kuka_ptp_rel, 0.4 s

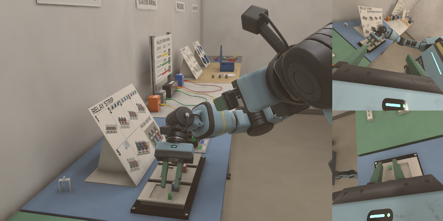R joints 52 31 -36 83 -101 73 -50, 548 -147 81, 18 68 -71, 97 -26 0, 28. L joints 65 49 -19 110 -60 76 -11, 417 179 425, 9 -94 -34, -94 -19 29, 110. Torso joints 505. Base. Camera 565 683 542, -1 -96 -28, -100 2 -3

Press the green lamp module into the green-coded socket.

R: PTP_REL {A1 -0.59, A2 -0.75, A3 -0.51, A4 -2.53, A5 0.31, A6 -0.95, A7 -3.15}
